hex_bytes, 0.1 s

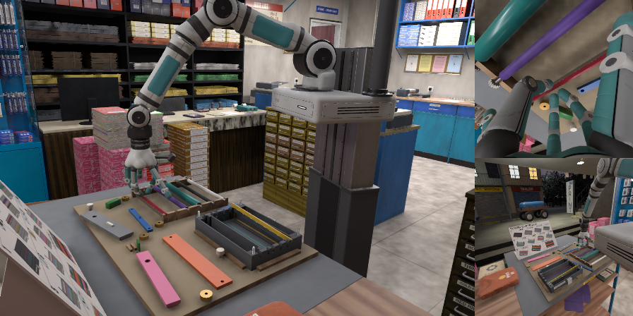R -301 428 1073, 0 100 0, -79 0 -61, 14, tips 0 -15 147, 113 -37 129, 9 12 146, -8 13 147, -112 -36 129. Base. Camera 485, 1 27 96, 100 -2 0

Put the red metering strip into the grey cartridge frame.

80880C8268017FE80EE91800800800800800800800800800800800800800800800800800800
